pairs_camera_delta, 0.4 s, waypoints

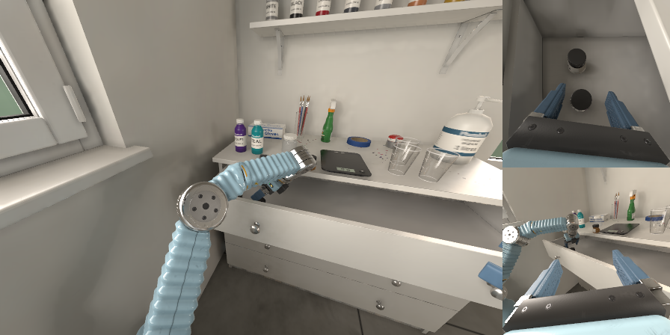R 392 141 261, -46 -35 82, 88 -24 40, 94. L 38 98 670, -51 54 67, 56 -38 74, 75. Camera 1182, 0 -89 -46

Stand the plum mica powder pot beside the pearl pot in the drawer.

R: rotation rx=+0.0 ry=+0.0 rz=-0.1 | L: position x=+4 y=-72 z=-29 rotation rx=-2.8 ry=+15.3 rz=+5.0
